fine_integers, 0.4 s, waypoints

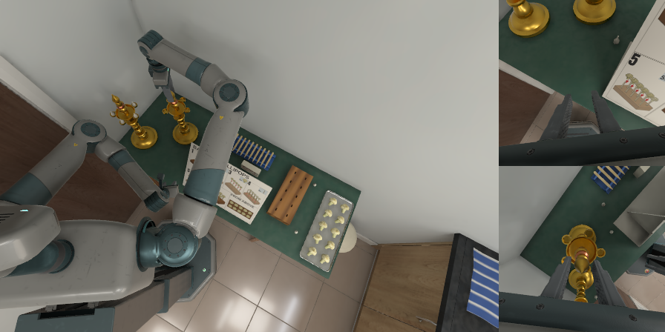R 696 -140 368, 0 0 -100, -100 2 0, 42. L 370 -88 86, 50 4 -87, 8 -100 0, 39. Base. Camera 51 -370 1227, 33 -10 -94, -6 -99 9
69639,-13996,36766,-21994,22418,-38,4179,37022,-8782,8644,-30148,-1162,-8063,3863,0,0,0

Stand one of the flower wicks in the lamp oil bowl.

69546,-14110,41698,-21952,22461,4,4179,37036,-8766,8637,-30151,-1162,-8067,3863,-3,-5,3
